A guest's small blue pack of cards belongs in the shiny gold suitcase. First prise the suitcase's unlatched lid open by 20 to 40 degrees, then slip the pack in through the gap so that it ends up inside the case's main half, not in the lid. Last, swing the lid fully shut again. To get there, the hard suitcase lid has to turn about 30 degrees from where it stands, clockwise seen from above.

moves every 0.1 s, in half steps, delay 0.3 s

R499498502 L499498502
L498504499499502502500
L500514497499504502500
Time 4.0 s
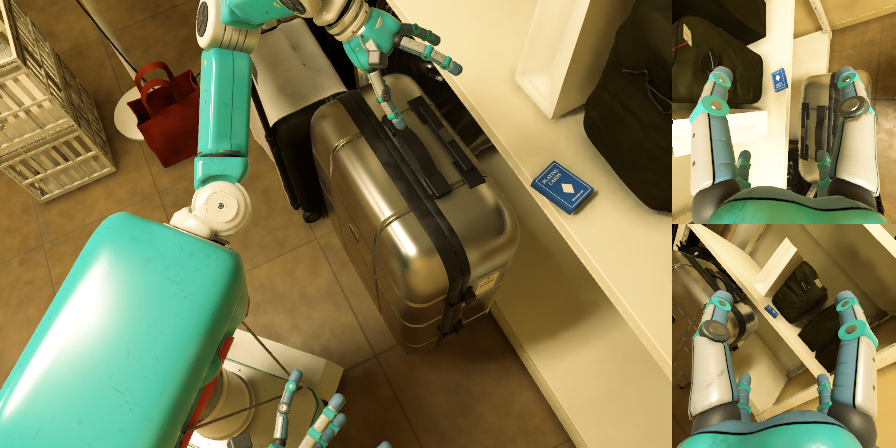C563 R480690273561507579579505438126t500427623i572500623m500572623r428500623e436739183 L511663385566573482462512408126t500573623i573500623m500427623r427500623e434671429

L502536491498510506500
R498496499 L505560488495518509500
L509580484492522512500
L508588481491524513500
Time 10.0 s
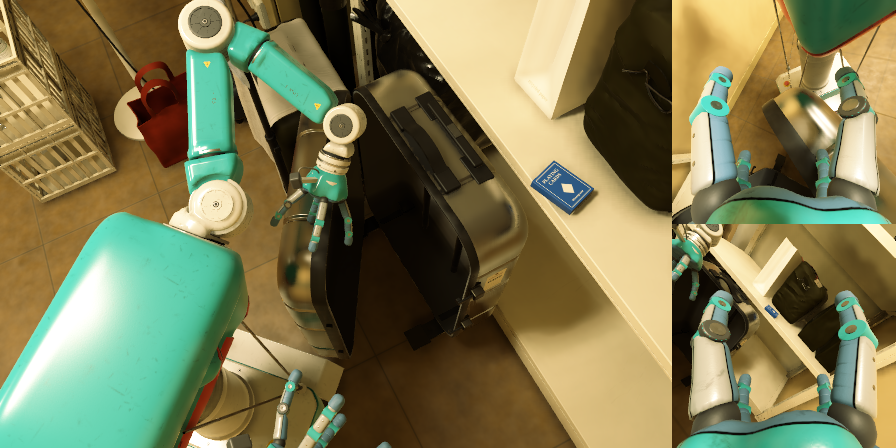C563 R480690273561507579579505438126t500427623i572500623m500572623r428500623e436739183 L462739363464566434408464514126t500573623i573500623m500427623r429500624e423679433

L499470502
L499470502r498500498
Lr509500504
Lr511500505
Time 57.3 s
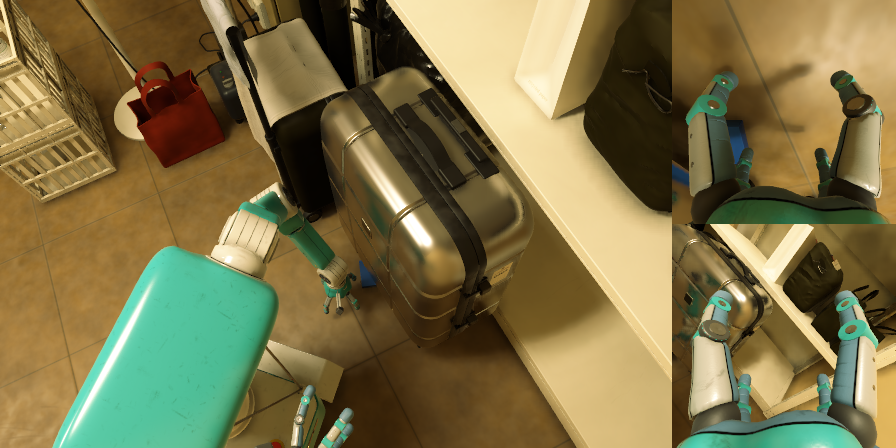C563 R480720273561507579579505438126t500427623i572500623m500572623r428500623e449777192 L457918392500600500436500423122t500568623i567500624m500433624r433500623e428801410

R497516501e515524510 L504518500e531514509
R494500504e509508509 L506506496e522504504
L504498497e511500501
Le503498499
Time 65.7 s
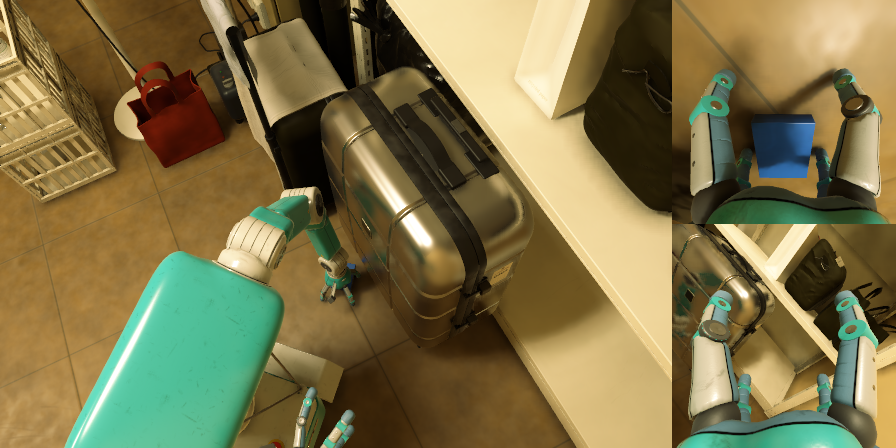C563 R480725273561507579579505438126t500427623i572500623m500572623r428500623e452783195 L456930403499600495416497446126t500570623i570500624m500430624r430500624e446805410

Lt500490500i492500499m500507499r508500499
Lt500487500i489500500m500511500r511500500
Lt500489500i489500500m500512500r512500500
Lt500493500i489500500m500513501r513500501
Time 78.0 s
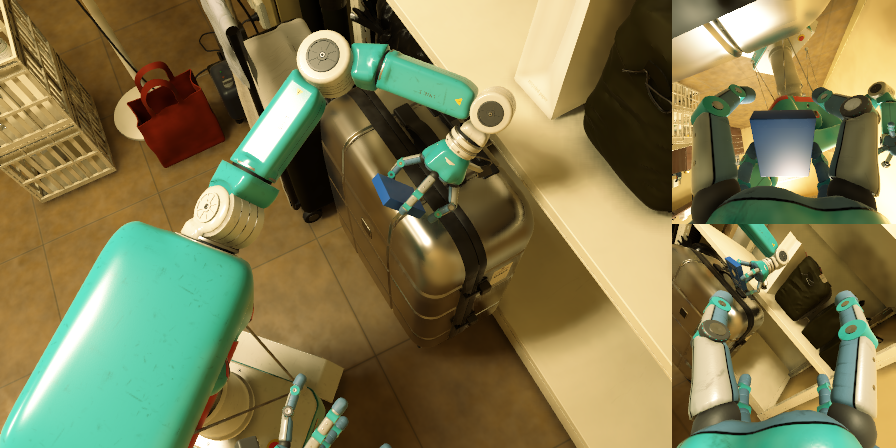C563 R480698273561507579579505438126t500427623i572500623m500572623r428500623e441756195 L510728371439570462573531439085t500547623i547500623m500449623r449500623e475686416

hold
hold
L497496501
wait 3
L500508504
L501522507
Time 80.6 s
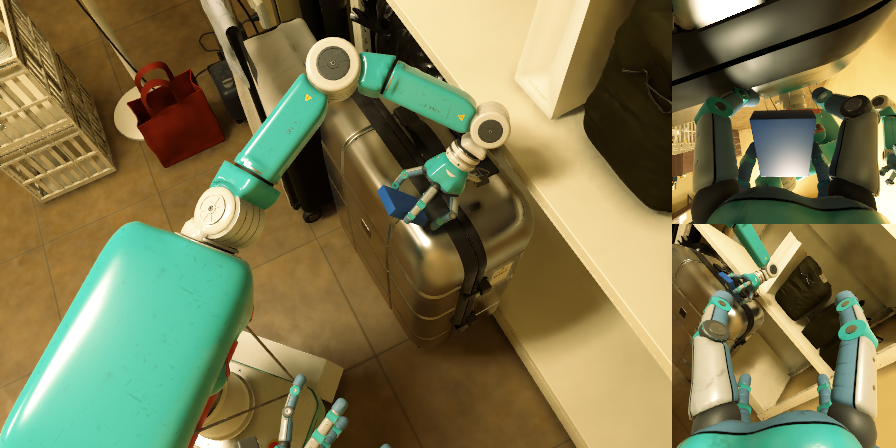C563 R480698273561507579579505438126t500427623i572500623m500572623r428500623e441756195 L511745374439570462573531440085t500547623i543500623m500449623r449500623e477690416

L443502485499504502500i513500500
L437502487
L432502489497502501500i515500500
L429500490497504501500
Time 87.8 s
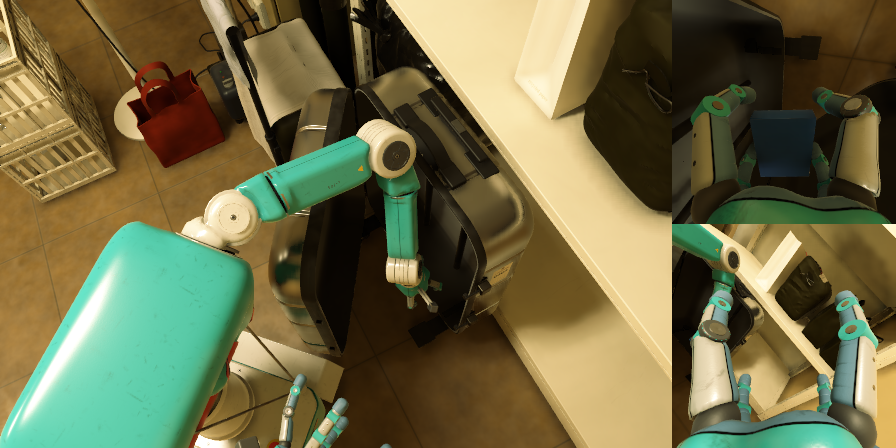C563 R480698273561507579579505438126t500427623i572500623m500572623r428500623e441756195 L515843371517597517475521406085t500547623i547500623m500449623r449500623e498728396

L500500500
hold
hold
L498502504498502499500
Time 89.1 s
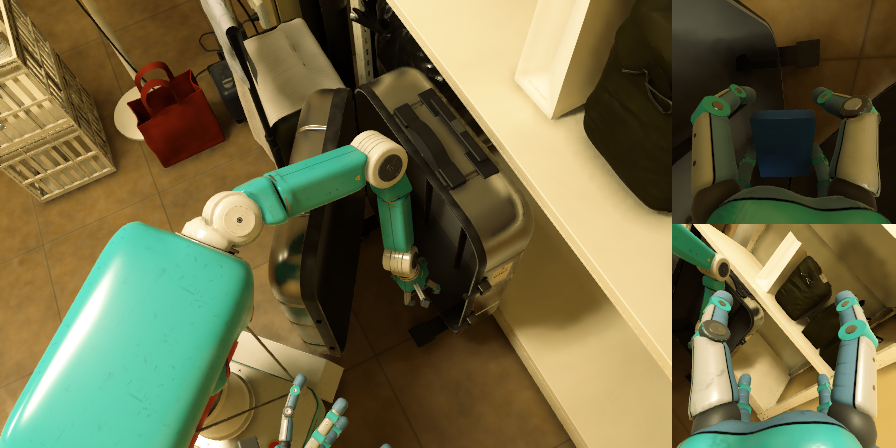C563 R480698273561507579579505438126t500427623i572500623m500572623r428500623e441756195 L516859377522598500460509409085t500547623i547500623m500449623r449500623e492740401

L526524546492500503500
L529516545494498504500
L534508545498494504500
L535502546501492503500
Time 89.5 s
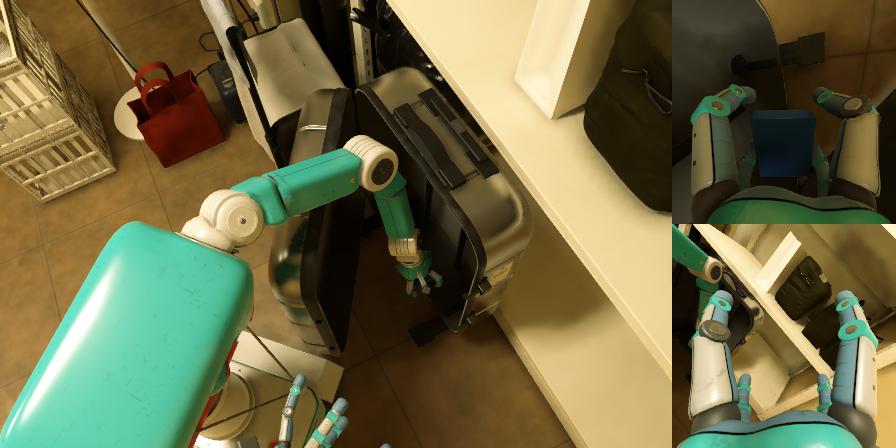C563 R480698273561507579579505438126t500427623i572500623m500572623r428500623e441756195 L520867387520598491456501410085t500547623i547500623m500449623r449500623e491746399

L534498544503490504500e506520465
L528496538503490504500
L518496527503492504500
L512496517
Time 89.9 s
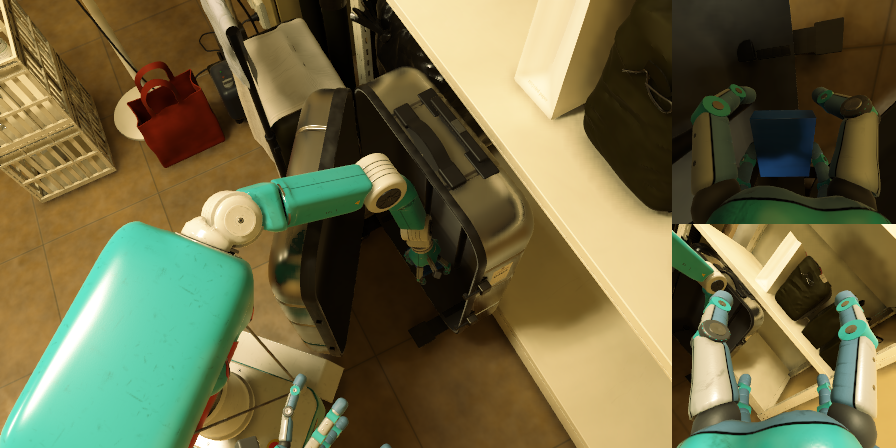C563 R480698273561507579579505438126t500427623i572500623m500572623r428500623e441756195 L527869397518598490460498408085t500547623i547500623m500449623r449500623e494750390

L505496507502498501500
hold
L500496500
hold
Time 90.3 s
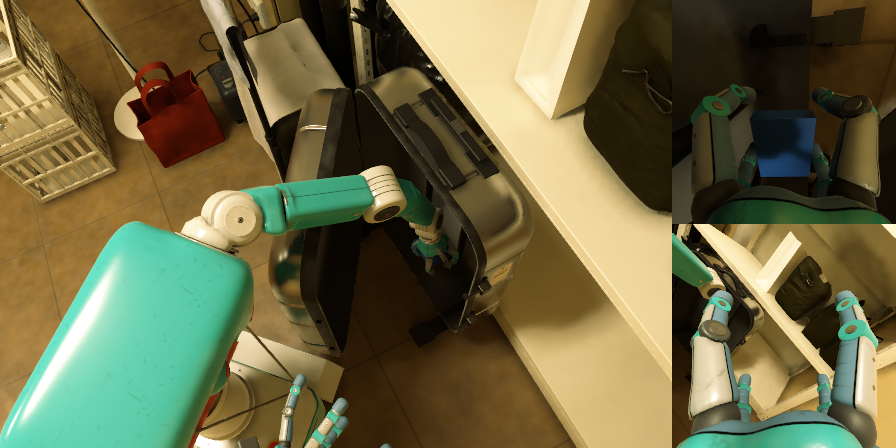C563 R480698273561507579579505438126t500427623i572500623m500572623r428500623e441756195 L531869402516598492465498407085t500547623i547500623m500449623r449500623e494752387

hold
hold
hold
Lt500510500i510500500m500533495r534500495
Lt500515500i515500500m500528499r528500499
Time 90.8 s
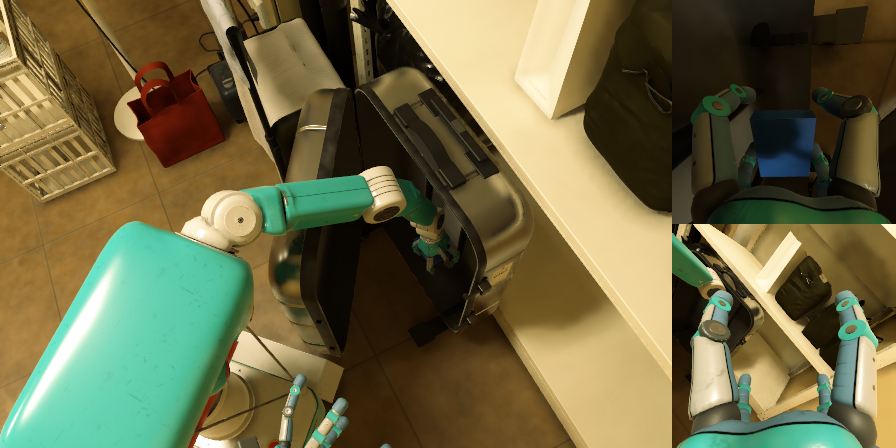C563 R480698273561507579579505438126t500427623i572500623m500572623r428500623e441756195 L531869402516598492465499406085t500547623i547500623m500449623r449500623e494752387

Li513500500m500526500r527500500
Lm500525500r525500500
Lt500502500m500523500r523500500
Lm500521499r521500499
Lm500519499r520500499
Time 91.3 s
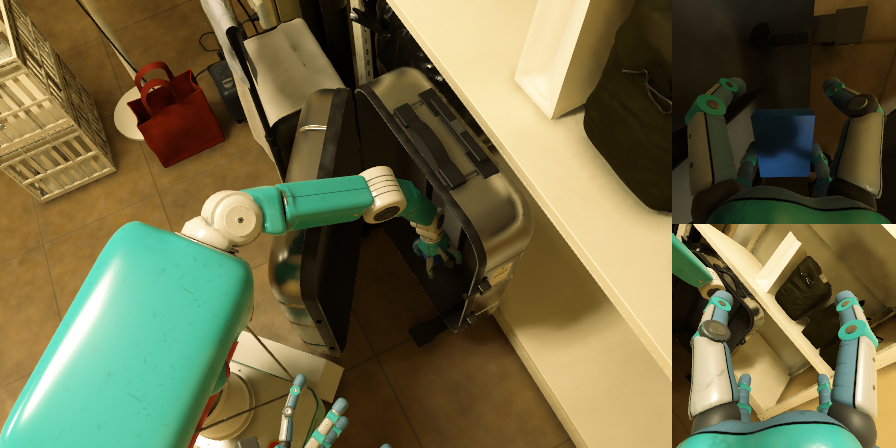C563 R480698273561507579579505438126t500427623i572500623m500572623r428500623e441756195 L531869402516598492465499406100t500561623i561500623m500448625r448500625e494752387

Lm500517499r518500499
Lm500515499r516500499
Lm500514500r514500499
Lm500512500r512500499
Lm500510500r510500499
Lm500508500r509500500
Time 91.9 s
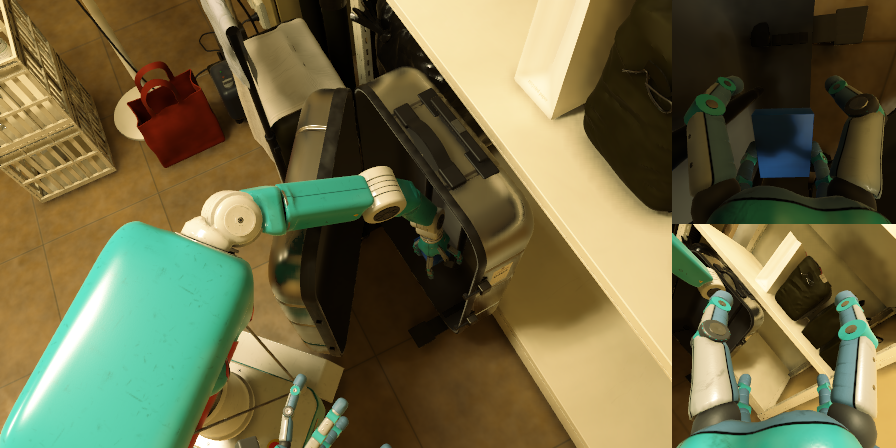C563 R480698273561507579579505438126t500427623i572500623m500572623r428500623e441756195 L531869402516598492465499406101t500562623i561500623m500448625r448500625e494752387

Lm500507500r507500500
Lm500505499r505500500
Lm500504499r504500500
Lm500502499r502500500
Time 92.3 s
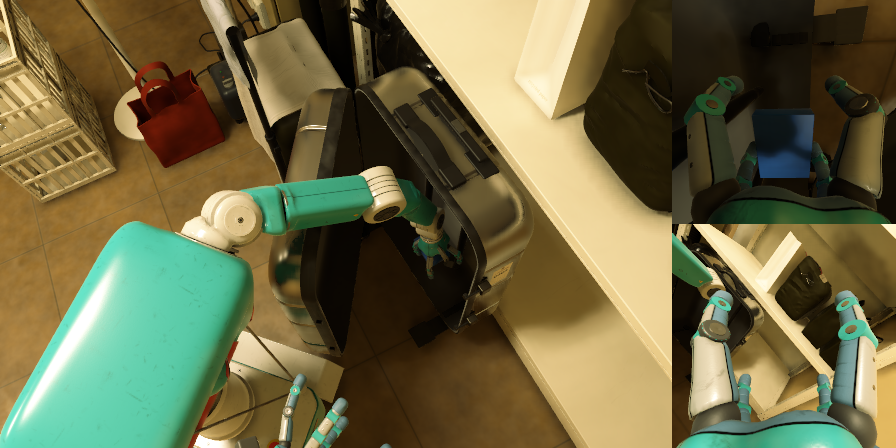C563 R480698273561507579579505438126t500427623i572500623m500572623r428500623e441756195 L531869402516598492465499406102t500562623i561500623m500447625r447500625e494752387

Lm500501500r501500500
Lm500499500r499500500
Lm500498500r498500499
Lm500497500r497500499
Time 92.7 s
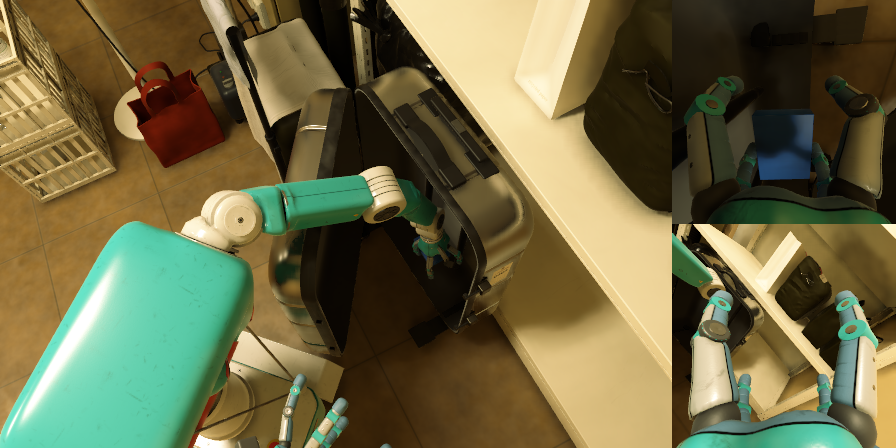C563 R480698273561507579579505438126t500427623i572500623m500572623r428500623e441756195 L531869402516598492465499406103t500562623i561500623m500446624r446500624e494752387

Lm500495499r495500499
Lm500494499r494500499
hold
hold
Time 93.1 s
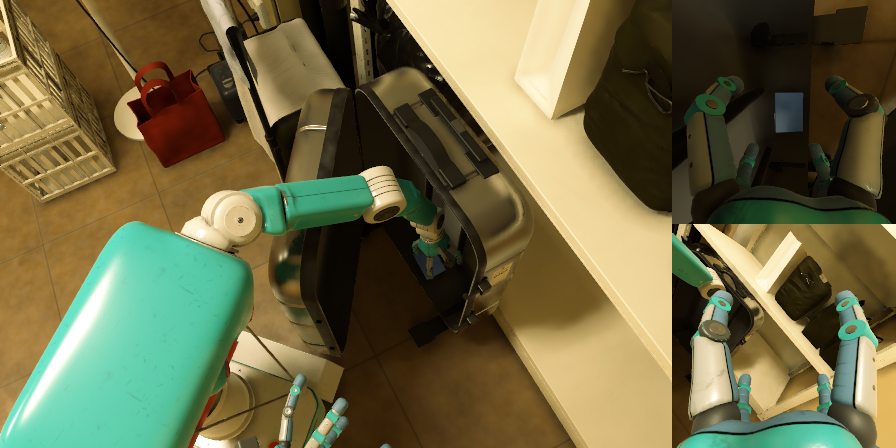C563 R480698273561507579579505438126t500427623i572500623m500572623r428500623e441756195 L531869402516598493465499406106t500562623i561500623m500443624r443500624e494752387

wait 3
L495500491499498497500
L490500480499494497500
L484498465497490496500
L479496452497486496500
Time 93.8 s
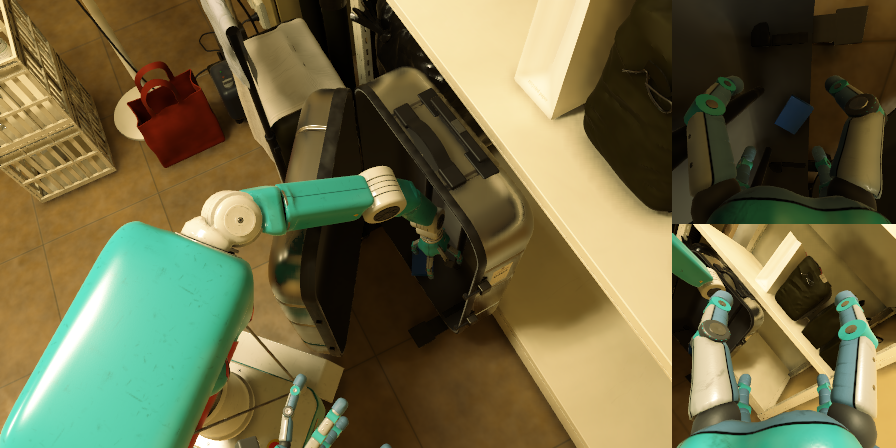C563 R480698273561507579579505438126t500427623i572500623m500572623r428500623e441756195 L531869402516598493465499406110t500562623i561500623m500439623r439500623e494752388

L474490440499482497500
L472480430499480497500
L473468431501478498500e492474539
L477460438504478500500e499474524
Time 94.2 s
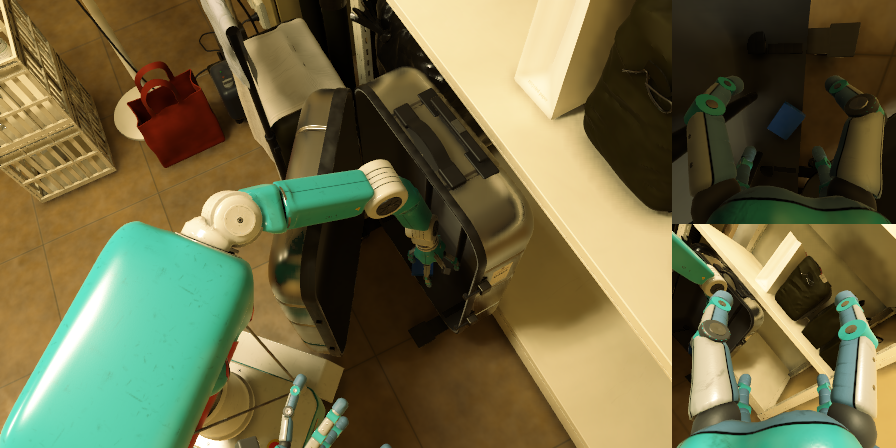C563 R480698273561507579579505438126t500427623i572500623m500572623r428500623e441756195 L527869393519598493473498404110t500562623i561500623m500439623r439500623e494747391

L482452438505478503500
L479444443507478504500
L479430452507484504500
L477422460506494505500
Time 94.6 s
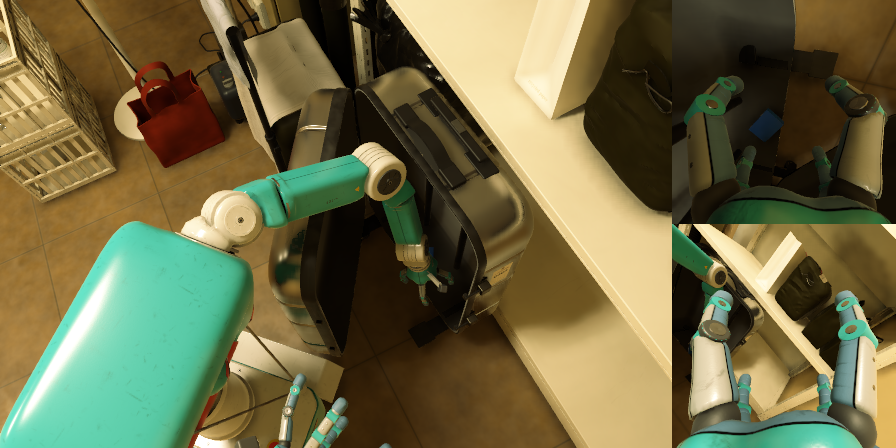C563 R480698273561507579579505438126t500427623i572500623m500572623r428500623e441756195 L522863379521598498489500401110t500562623i561500623m500439623r439500623e494741397

L478412472503504508500
L478406481502510510500e505426513
L480400486502516510500e498418517
L479394488500518509500e493414519
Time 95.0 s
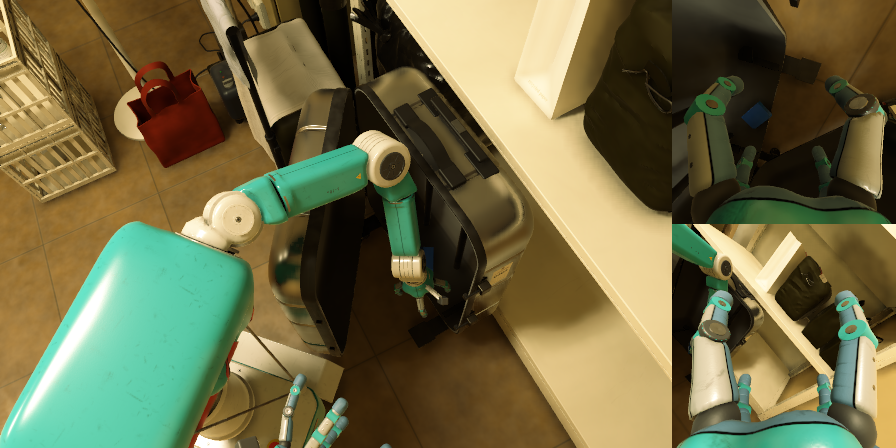C563 R480698273561507579579505438126t500427623i572500623m500572623r428500623e441756195 L517848369517598504497505400110t500562623i561500623m500439623r439500623e496729399

L479390488500520509500
L482390487501520507500
L484392488499518506500
L485398490499516506500
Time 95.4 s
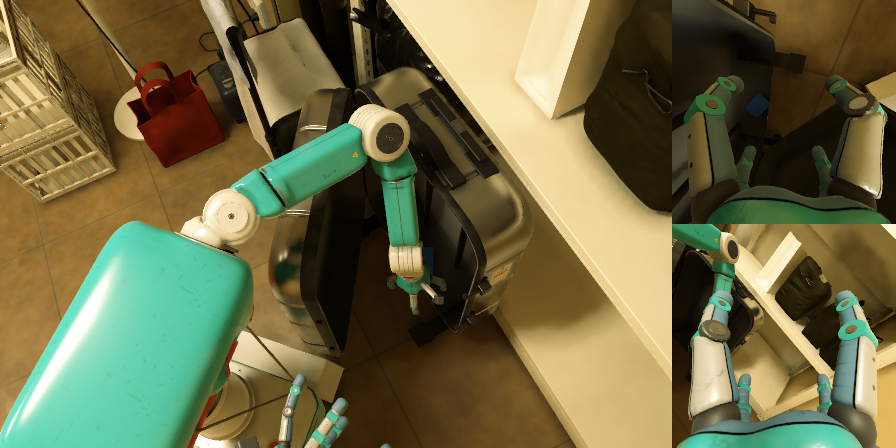C563 R480699273561507579579505438126t500427623i572500623m500572623r428500623e442756195 L513826365511599503486505401110t500562623i561500623m500439623r439500623e494711404

L489396490500516504500
L490390488500518504500t500503500i503500500m500497500r497500500
L492388489498518504500t500508501i511500500m500489500r489500500e455458529
L491390491498518504500i511500500m500489500e456464527
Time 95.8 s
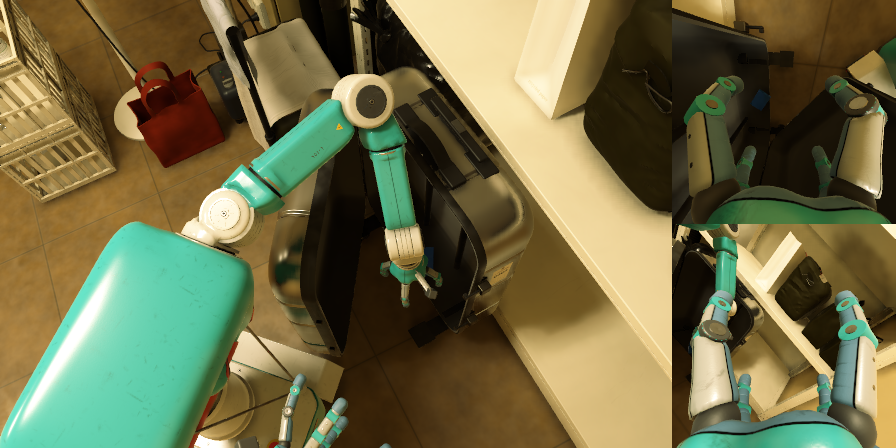C563 R480698273561507579579505438126t500427623i572500623m500572623r428500623e442756195 L509804363507600502472503404110t500562623i561500623m500439623r439500623e486699412

L494392490499516502500t500507500
L495396491500516500500
L497394492498516499500t500502499
L499392493498514499500
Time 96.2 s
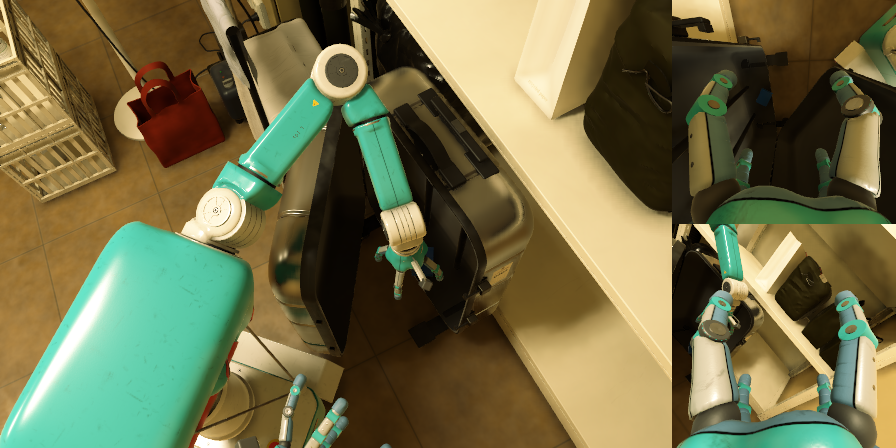C563 R480698273561507579579505438126t500427623i572500623m500572623r428500623e441756195 L508780360505600500460502408126t500570624i572500623m500428623r428500623e476691418

L499402493498512499500
L501418494498512499500
L500440496500510500500
L501460498
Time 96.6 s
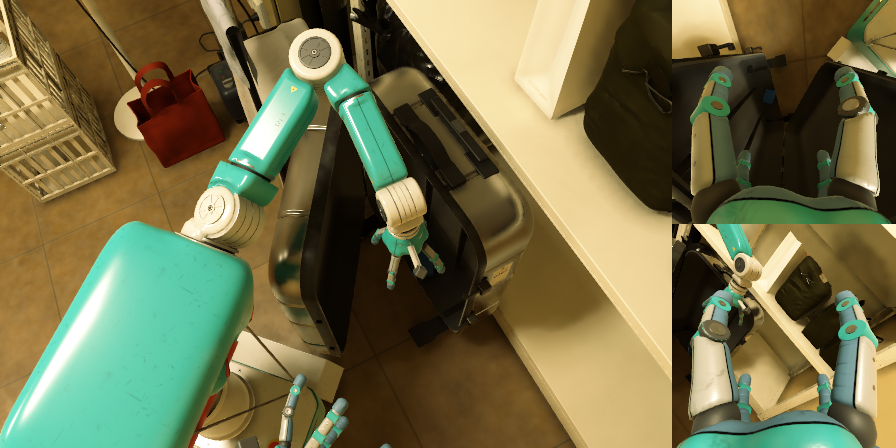C563 R480698273561507579579505438126t500427623i572500623m500572623r428500623e441756195 L507758358506600498450501413126t500572623i573500623m500427623r428500623e469689421

L501480498500502500500
hold
hold
hold
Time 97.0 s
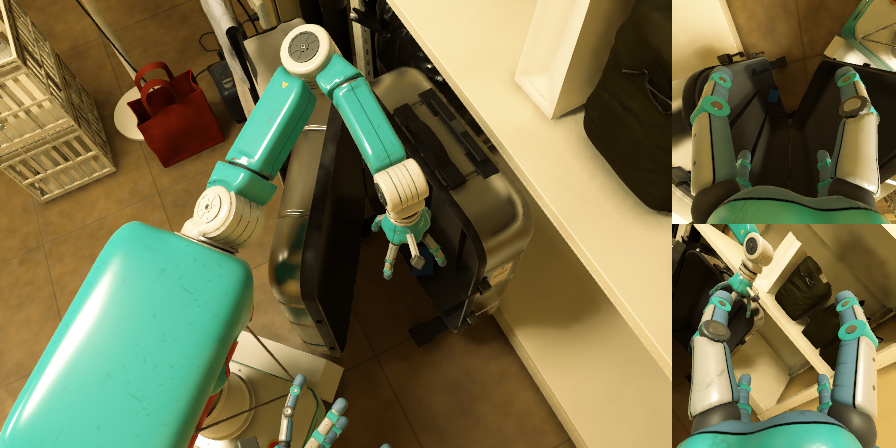C563 R480698273561507579579505438126t500427623i572500623m500572623r428500623e441756195 L507746357505600497445501416126t500573623i573500623m500427623r428500623e469688421

hold
L495494502497504501500
L489492499493508501500
L483488498489512504500
L479486498486518506500
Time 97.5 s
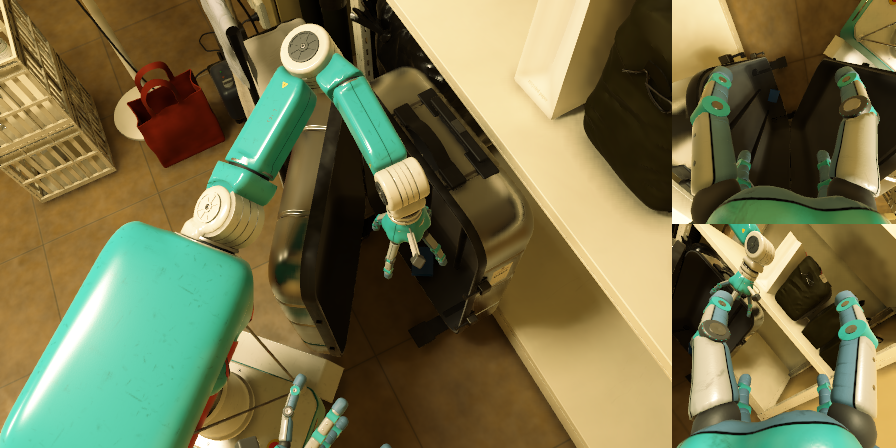C563 R480698273561507579579505438126t500427623i572500623m500572623r428500623e441756195 L507746357505600496444500417126t500573623i573500623m500427623r428500623e468688422

L473482500480524508500
L467480499478528509500
L465480499476528508500
L465482499476528508500
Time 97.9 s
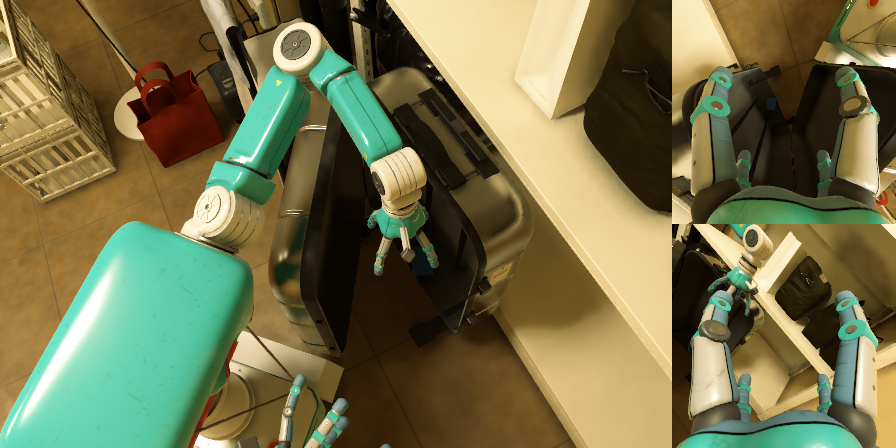C563 R480698273561507579579505438126t500427623i572500623m500572623r428500623e441756195 L503744357500599485434489426126t500573623i573500623m500427623r428500623e463690425

L464482500476526508500e472524517
L463484502476526508500
L459484502475526510500
L456486503475526510500
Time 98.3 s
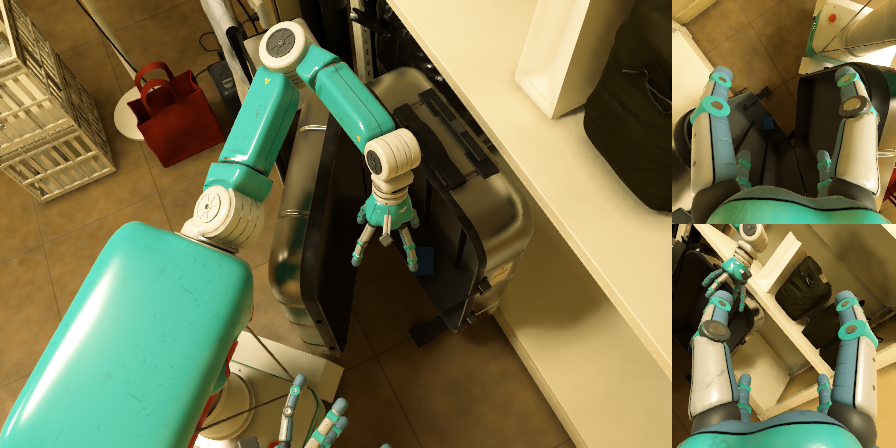C563 R480698273561507579579505438126t500427623i572500623m500572623r428500623e441756195 L495740356489594469421473444126t500573623i573500623m500427623r428500623e457694429

L456488503476526508500
L454488504474526507500
L453488506474524507500
L453490506474524507500
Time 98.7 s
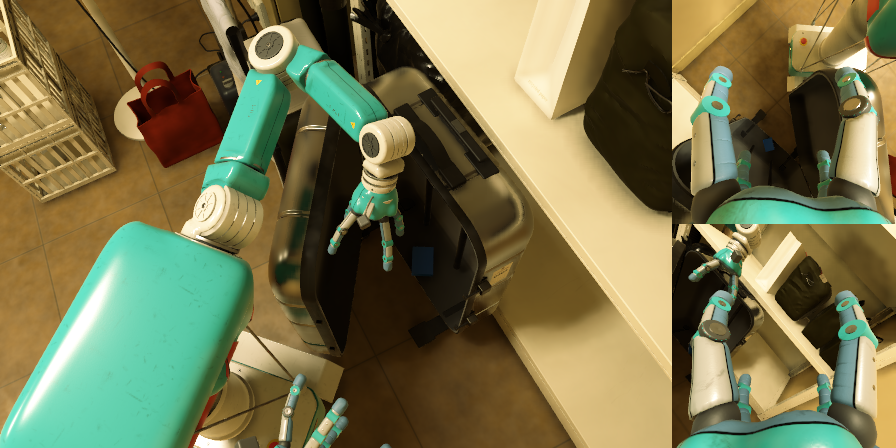C563 R480698273561507579579505438126t500427623i572500623m500572623r428500623e441756195 L486737356476586455415459467126t500573623i573500623m500427623r428500623e450698432

L450492507474524507500
L445494509474524507500
L444494510473524505500e463534507
L445496509473524505500e463536507
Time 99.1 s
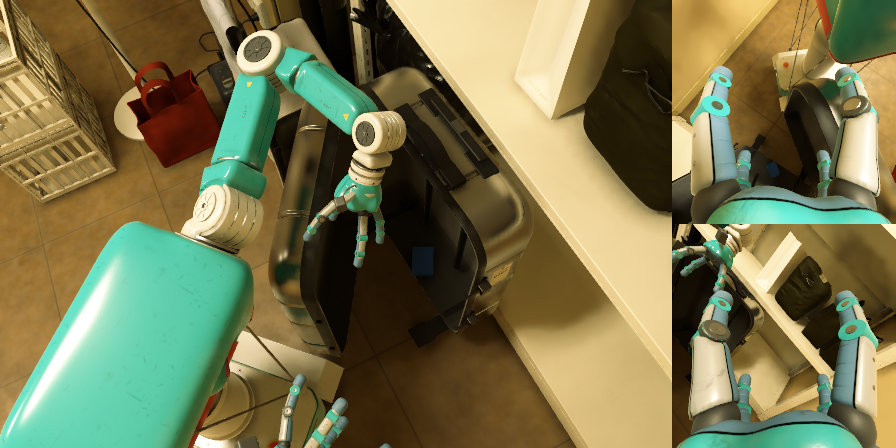C563 R480698273561507579579505438126t500427623i572500623m500572623r428500623e441756195 L475735357462575445413451492126t500573623i573500623m500427623r428500623e443703435

L446500509476522504500
L449504509479518503500
L461512508483514503500e465502503
L476518504490508502500
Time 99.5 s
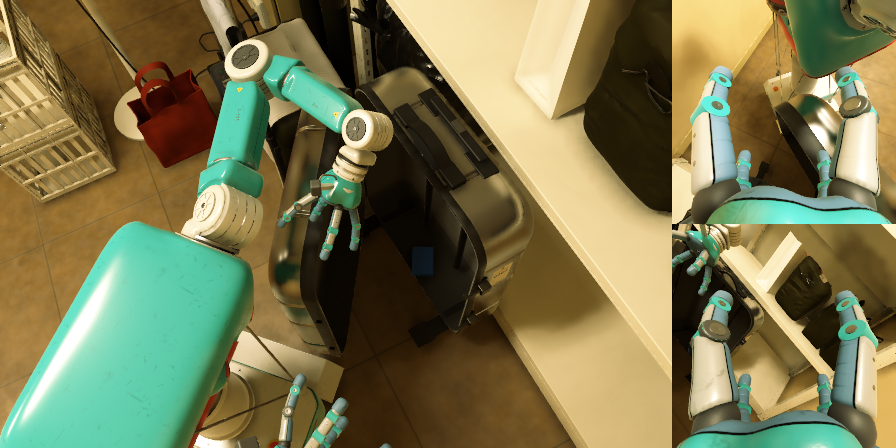C563 R480698273561507579579505438126t500427623i572500623m500572623r428500623e441756195 L463735359450562439416449517126t500573623i573500623m500427623r428500623e434710436

L488520501495504502500
L496520503
L499514502
L500508500r499500500e500488500
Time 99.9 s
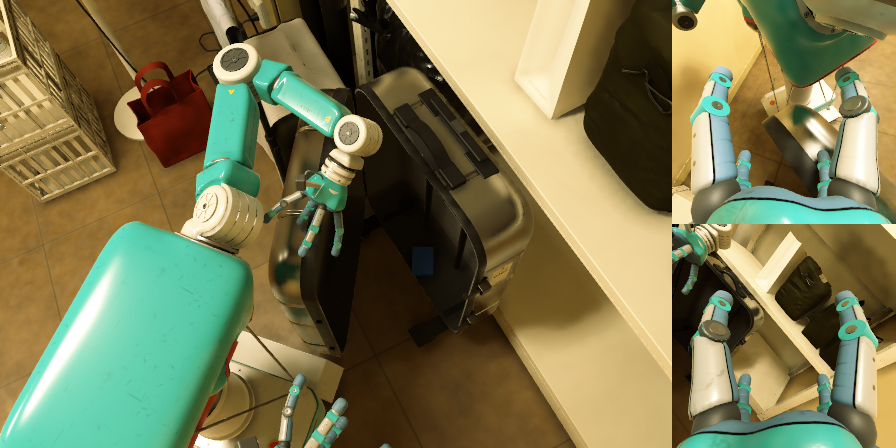C563 R480698273561507579579505438126t500427623i572500623m500572623r428500623e441756195 L457738359445555438418449527126t500573623i573500623m500427623r428500623e429711436

Lr497500499
L499506497r494500499
Lr492500498
Lr490500497
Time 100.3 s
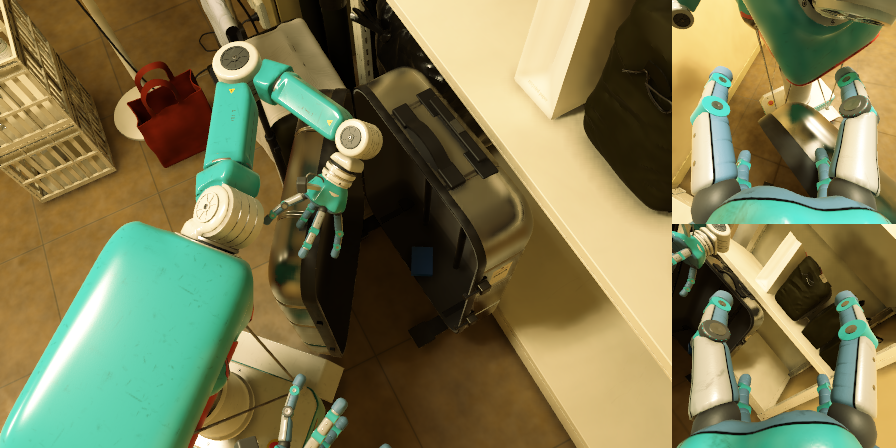C563 R480698273561507579579505438126t500427623i572500623m500572623r428500623e441756195 L457740360444556438419448527126t500572623i573500623m500427623r433500625e429709436

L500504500r488500495
Lr487500495
Lr485500494
L505504498497500496500r484500493
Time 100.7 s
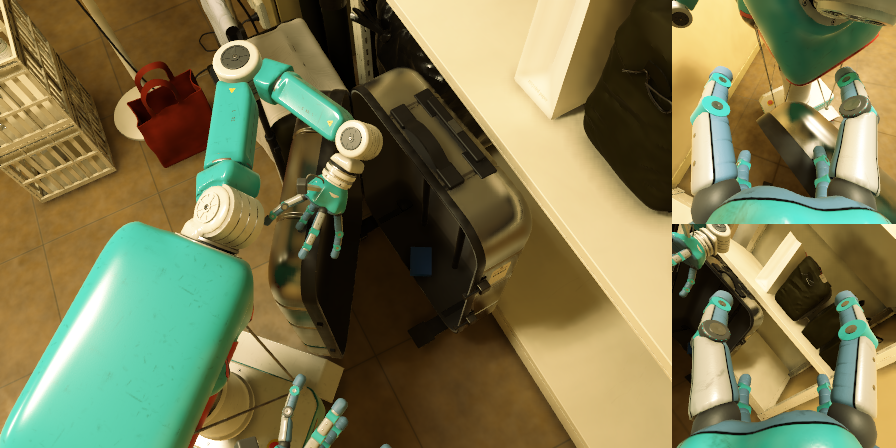C563 R480698273561507579579505438126t500427623i572500623m500572623r428500623e441756195 L457740360444556439419448527126t500572623i573500623m500427623r435500626e430709436

L513504495500500496500r482500492
L529504492501500494500r481500491
L544504488502500492500r480500491
L555506487504500491500r479500490
L562506488507500490500r478500489
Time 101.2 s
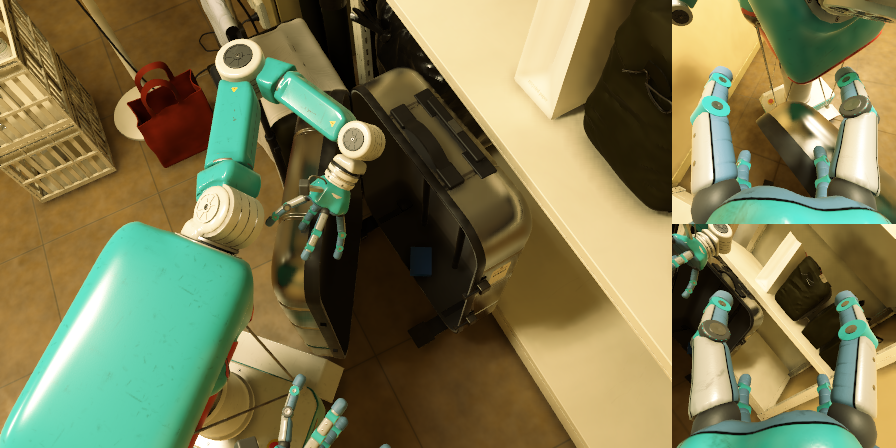C563 R480698273561507579579505438126t500427623i572500623m500572623r428500623e441756195 L460740359445557439418449526126t500572623i573500623m500427623r434500626e433707436

L568508489507500490500r478500489
L572508489507500490500r477500488
L574508494508500488500r476500488
L571510497506500487500r477500487
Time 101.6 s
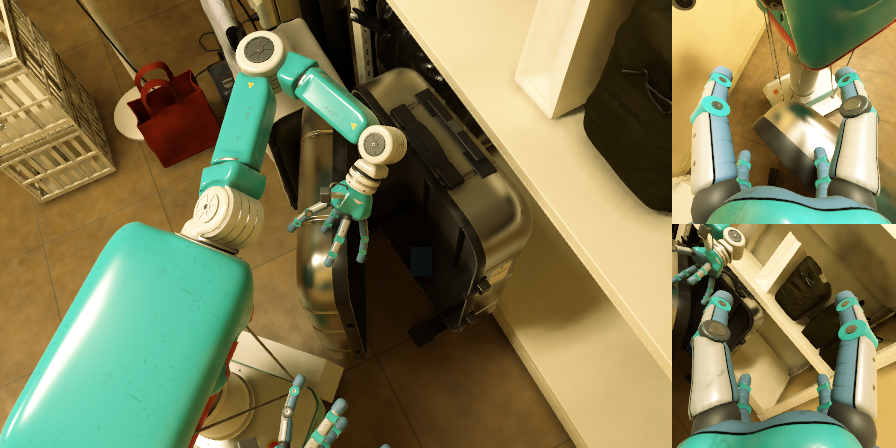C563 R480698273561507579579505438126t500427623i572500623m500572623r428500623e441756195 L473741356448564443416452524126t500572623i573500623m500427623r432500625e447701434

L569510500505500489500r477500487
L570512503507500490500r477500487
L571512506507500490500
L567512508506498492500
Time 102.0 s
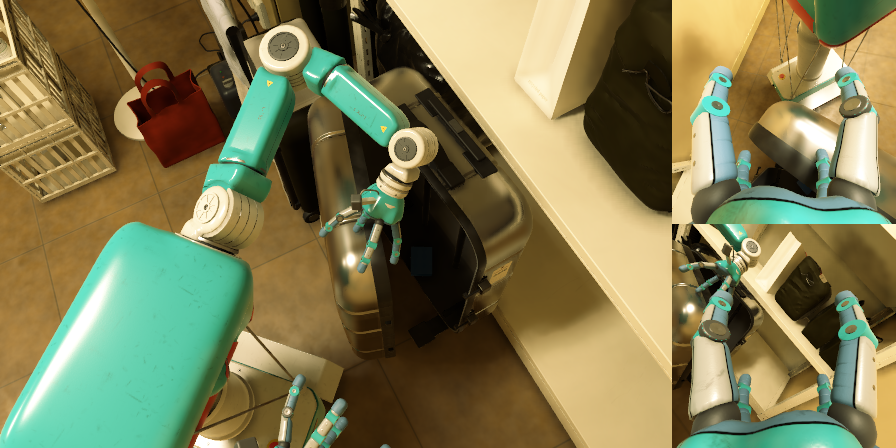C563 R479698273561507579579505438126t500427623i572500623m500572623r428500623e441756195 L488741354452571448412456521126t500572623i573500623m500427623r429500623e459694428

L563512513504498491500r480500488
L559514516504500491500e529484476
L555514516504500493500r484500489e529486476
L550512516503500495500r485500490e525494481
